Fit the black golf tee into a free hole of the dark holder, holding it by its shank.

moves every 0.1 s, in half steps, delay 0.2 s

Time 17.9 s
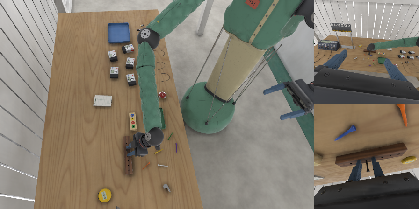C561 R480772329441580489517500402030e502692455 L616658342409534479484518597110e760720369

R509480505
R519458506
R527440509
R531430507
R530426508e486478504
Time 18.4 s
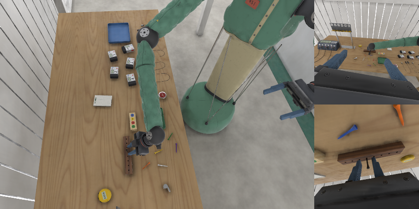C561 R482768329441580489517500402030e500690456 L616658342409534479484518597110e760720369

R529424507e489480501
R527426509
R519442506
R512462505
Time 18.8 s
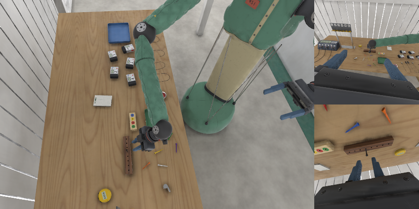C561 R489753331441580489518500402030e496685458 L616658342409534479484518597110e760720369

R506482503
hold
hold
hold
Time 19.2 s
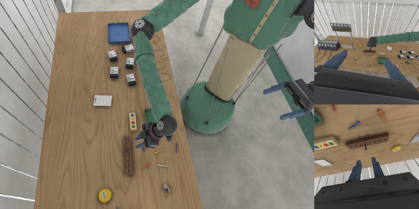C561 R492744331441580489517500402030e495682458 L616658342409534479484518597110e760720369

hold
hold
hold
hold
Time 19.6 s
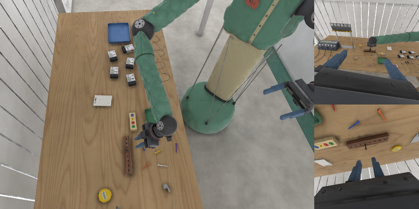C561 R492744331441580490517500402030e495682458 L616658342409534479484518597110e760720369

hold
hold
hold
hold
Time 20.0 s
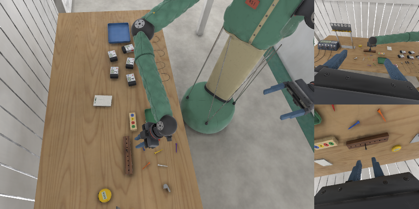C561 R492744331441580490517500402030e495682458 L616658342409534479484518597110e760720369

done
